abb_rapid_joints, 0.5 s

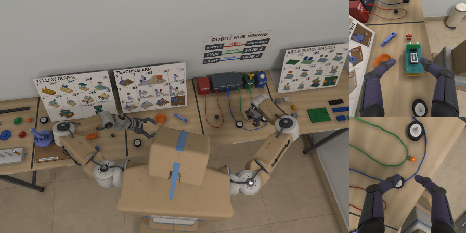R joints 102 42 -126 80 -63 1 -87, 465 -433 87, 13 -15 -98, -81 -58 -2, 29, tips 0 -23 146, 0 23 147. L joints 81 58 -107 117 -25 4 153, 361 141 123, 16 -73 -66, -98 -20 -1, 54, tips 0 35 146, 0 -35 147. Torso joints 527. Base. Camera -168 -1 1437, 42 2 -91, 6 -100 1
T_ROB_R: MoveAbsJ [101.9,42.4,-125.6,80.1,-62.8,1.4,-87.3], vmax, fine, tool0;
T_ROB_R: g_MoveTo 29.4;
T_ROB_R: Set_thumb [0.0,-23.3,145.8];
T_ROB_R: Set_index [0.0,22.7,146.8];
T_ROB_L: MoveAbsJ [80.9,58.3,-106.6,117.3,-24.8,4.2,153.2], vmax, fine, tool0;
T_ROB_L: g_MoveTo 53.6;
T_ROB_L: Set_thumb [0.0,35.0,146.3];
T_ROB_L: Set_index [0.0,-35.2,146.9];
Set_torso [527.2];
Set_base [0.0,0.0,0.0];

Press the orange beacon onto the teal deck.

T_ROB_R: MoveAbsJ [99.7,43.0,-127.6,70.7,-59.0,3.4,-100.2], vmax, fine, tool0;
T_ROB_R: g_MoveTo 29.7;
T_ROB_R: Set_thumb [0.0,-23.1,146.0];
T_ROB_R: Set_index [0.0,23.1,146.1];
T_ROB_L: g_MoveTo 53.5;
T_ROB_L: Set_thumb [0.0,35.0,146.4];
T_ROB_L: Set_index [0.0,-35.1,147.0];
Set_base [0.0,-0.1,0.0];
